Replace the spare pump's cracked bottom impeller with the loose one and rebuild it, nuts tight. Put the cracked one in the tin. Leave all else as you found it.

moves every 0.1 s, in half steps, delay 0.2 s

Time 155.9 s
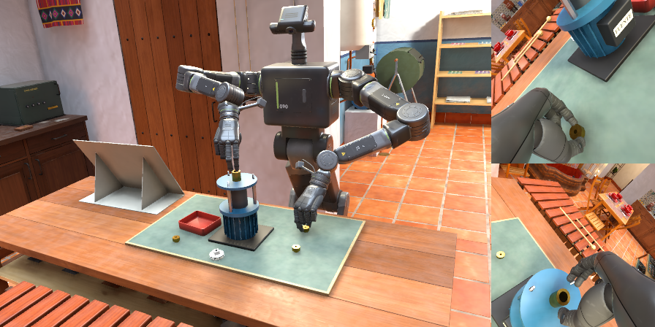C520 R483604545500600500489500401041t515519624i524575626m506575625r490540566l478539559e442548636 L536662545500600500572500570010t515471624i515437625m507455562r490458556l478458551e628586568

R501534506 Lt503479493i504521492
R497526504t500503500i500496500m500497500 L497496504t503478493i503522492
R497514504t500508500i500490500m500491500
R499504503t500512500i500486500m500488500 Lm500500499
Rt500512500i500493500m500489500
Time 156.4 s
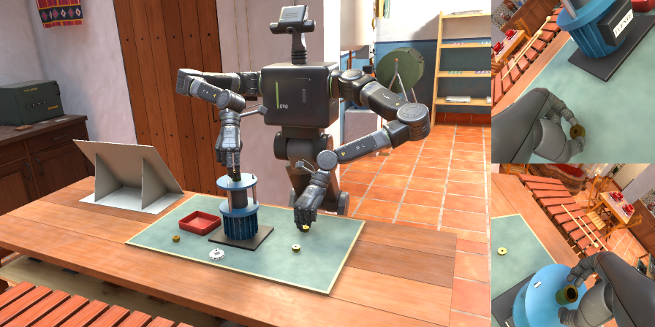C520 R483610545500600500489500401040t515519624i524574626m506574625r490540566l478539559e442551636 L536662545500600500572500570009t515470624i516438625m507455563r490458556l478458551e628586568

Rt500504500i500498499m500494500
Rt500503499i499494499m500498499
Rt501511496i499490497m500495497r500500498l501500498
Rt501516495i498488497m500493496r500500497
Rl501501497 Lt503483495i503516494
Rt502517495m500493497r500500497 Lt501494499i501506499
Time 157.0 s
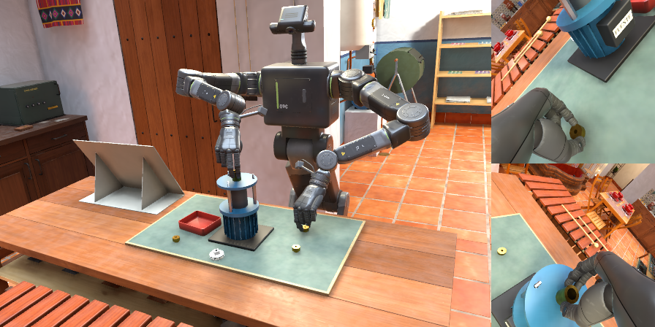C520 R483611545500600500489500401020t515528625i524563626m506563626r490540566l478539559e442551635 L536662545500600500572500570009t515470624i515438625m507455562r490458556l478458551e628586568

Rr500500497l501500498 L499498503t500501500i500499500
Ri499489497l500500498
Rt502517495m500492497r500500497l500500498 Lt500501500i500498500
Rt502518495l500500498 Lt500502500i500498500
R499496503r500501497l500501498 L501496502t500505500i500494500m500500502r500501501l500501501
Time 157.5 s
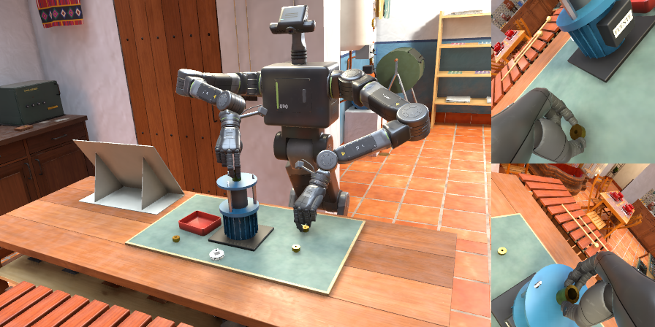C520 R483611545500600500489500401019t515529624i525563626m506563625r490540561l479540555e442551635 L536662545500600500572500570012t516472625i515436625m507455562r490458556l478458551e628586568

R499486503t502519494i497489496l500501498 L499482503t500507500i500494500m500501506r500503503l500500503
R499476503m500491497r500501498l500501498e504482500 L499464503t500504500r500502506l500501504
R499464503t502520493i497488496m500490496r500501498 L496440502m499500506l501503504
R498460505t503523493i497487496l500501499 L495420503t500501500i500498500m499500506l501502504
R497452508t503523492m500490495r499501499 L486402503t500506500i500493500r500500502l501501504e502454490
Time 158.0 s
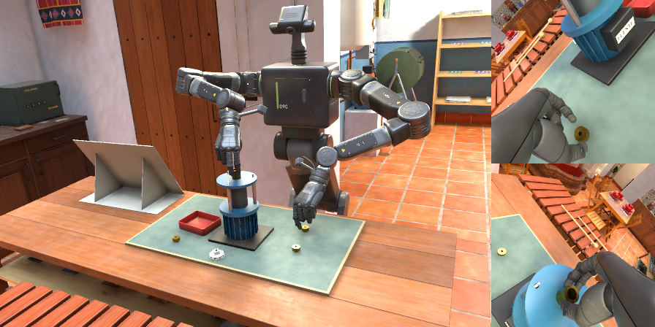C520 R483609545500600500489500401018t515529624i525562626m506563625r490541557l478541552e442550636 L536658545500600500572500570021t515478625i515429625m507456568r490460560l478459555e628585568

R490448516500502500500r499502499 L477394503501502502500t500512500i500488500m500500502r500500502e494448487
R474458542500506500500i497486495 L468390503t500516500i500485500m500500502r500500502
R456476569500512500500 L463388503503502501500r500500502l500500501
R445488587500514500500 L463390503m500501501r500500502
R440492595500516500500e445488578 L461388502501502502500
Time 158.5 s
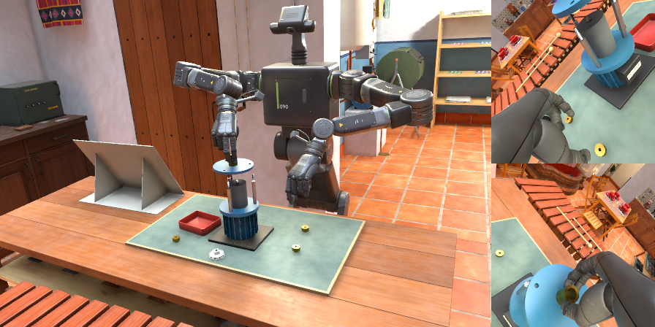C520 R481599549500600500488500401018t515529624i524562626m506563625r490543556l478542551e440545640 L532635545499600500572500569037t515489625i515417626m506456573r490460564l479461559e628574566

R441502594500516500500e449494581 L455394500501502502500
R443514593502516499500e451504582 L444400499503502501500
R448534584502514499500e457520575 L424430500504502503500
R450554576500512500500e464528567 L405458498504504504500
R456574569503510501500 L392488498504504504500
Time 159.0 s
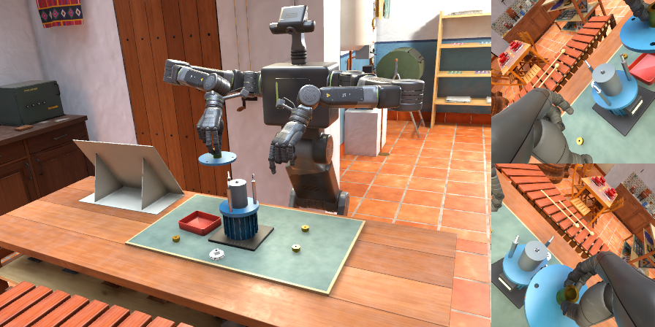C520 R466600574500600500473500404018t515529624i524562626m506563625r490543556l478542551e427543660 L518606545498600503573500568047t515496625i515412625m506457574r490460566l479461560e619563562

R461578562501508502500 L391506496504504504500
R466582557500508500500 L398520497503504505500
R468584558500510500500 L410520498503504505500e416506501
R468584558500510500500 L433514500e436504505
R468584558500508500500 L457508499499502503500
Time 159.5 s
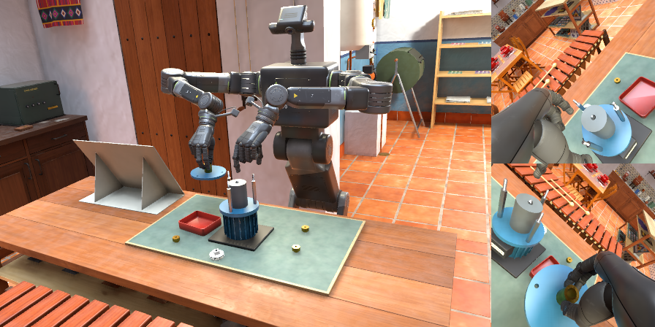C520 R455620590500600500465500406018t515529624i524562626m506563625r490543556l478542551e419554676 L491606545495600507576499565047t515496625i515412625m506457574r490460566l479461560e594562559

R469582555500508500500 L482504500
R472582552501508502500 L497500499499500503500
R480578537501506502500e498532519
R488572521500504500500e502526499 L504498500
R497562508500502500500
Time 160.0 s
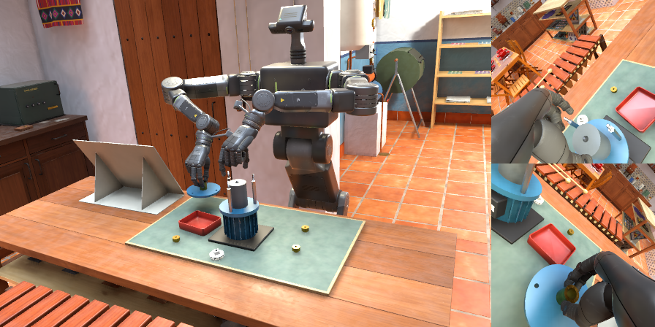C520 R448641603500600500458500409018t516529624i524562626m506563625r490543556l478542551e417565688 L483608545494599508577500564047t515496625i515412625m506457574r490460566l479461560e584563560

R502552504
R503534501
R503520501
R503506501
R503500501
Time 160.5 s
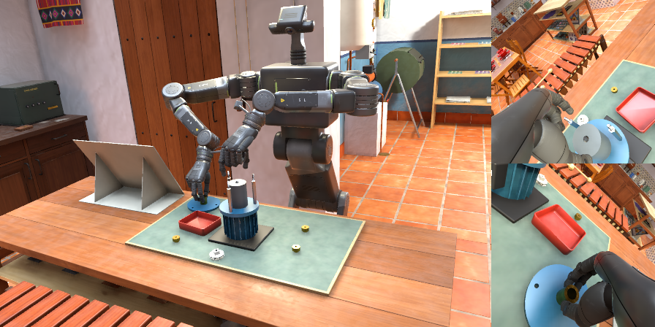C520 R446657606500600500456500410018t516529624i524562626m506563625r490543556l478542551e417572686 L483608545493599508577500564047t515496625i515412625m506457574r490460566l479461560e584564560

hold
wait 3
L507498501
hold
hold
L503498501
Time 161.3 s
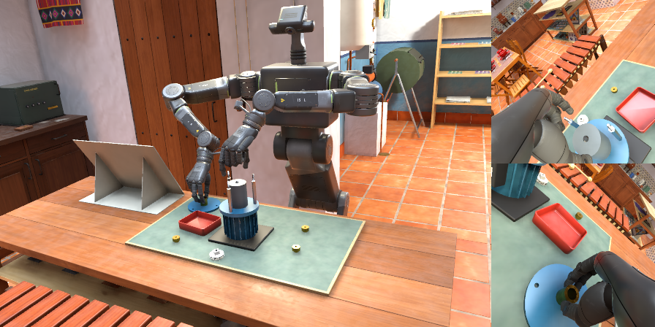C520 R446658606500600500456500410018t516529624i524562626m506563625r490543556l478542551e417573686 L483608545493599508577500564047t515496625i515412625m506457574r490460566l479461560e585564560

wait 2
R503498501t502513496i499492497m500495498 L503512501
Rt500501500i500499500m500499500 L503528501
Rt500499500i500501500m500501500 L503544501
R503498501t500499500i499502500m500502500 L503548501
Rt500499500i499502500m500502500 L504542500
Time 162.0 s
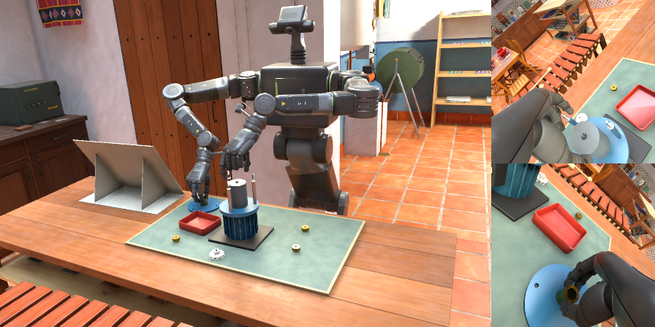C520 R446658606500600500456500410020t516528625i525563626m506563625r490543556l478542551e417573686 L483612545493599508577500564047t515496625i515412625m506457574r490460566l479461560e585565560

R503496501t500498500i500503500m500503500 L503528501t500498500i500503500
R503486501t500493500i500510500m500508500r500499502l500499501 L503512501t500493500i500508500
R503470501t500491500i500510499m500509500r500498506l501498505 Lt500489500i500512500
R502448499t500494500r500499504l500499503 Lt500490500i500505500
R501428497t500506500i500493499m500496500r500498508l501498507 Lt500503500
